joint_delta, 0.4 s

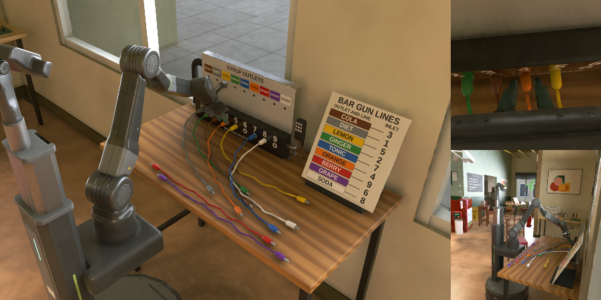R joints -18 40 80 -17 32 30, 703 105 75, 50 0 -86, 0 -100 0, 27. Torso joints 334. Base. Camera -513 -1095 1061, 59 58 -56, 70 -72 0

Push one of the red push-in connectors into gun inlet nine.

R498406583593493332500 B500500500
